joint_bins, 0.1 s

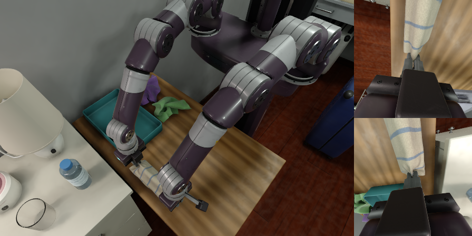R joints -12 78 3 58 0 43 -79, 565 -84 56, -4 0 -100, 100 0 -4, 4. L joints -7 68 25 43 1 46 -84, 565 126 57, -5 -1 -100, -100 0 5, 9. Torso joints 814. Base. Camera 706 275 790, -43 -42 -80, -68 73 -2

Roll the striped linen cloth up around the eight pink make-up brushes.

128 129 129 128 127 123 129 10 128 128 131 129 127 121 129 16 128 128 128 128
